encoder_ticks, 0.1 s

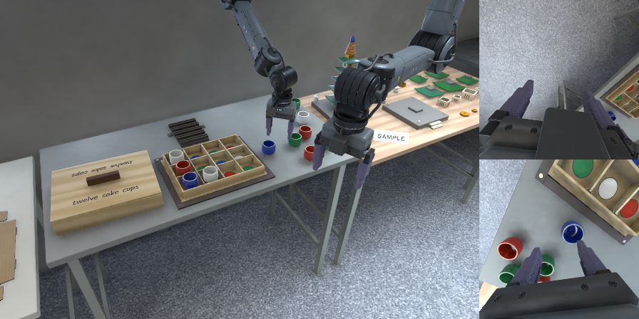R joints -6 34 -66 96 -16 -61 -116, 128 -130 93, 0 0 -100, 34 -94 0, 66. L joints -3 1 -8 101 7 -98 1, 415 207 268, 0 0 -100, 0 -100 0, 94. Torso joints 753. Base. Camera 1028 411 770, -62 -50 -61, -62 78 0
1982,2434,1293,3136,1867,1350,732,66,2019,2063,1955,3196,2125,930,2065,94,753,0,0,2048

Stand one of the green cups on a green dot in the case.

1978,2438,1186,3144,1998,1346,705,66,2018,2064,1955,3198,2126,929,2065,94,753,0,0,2048
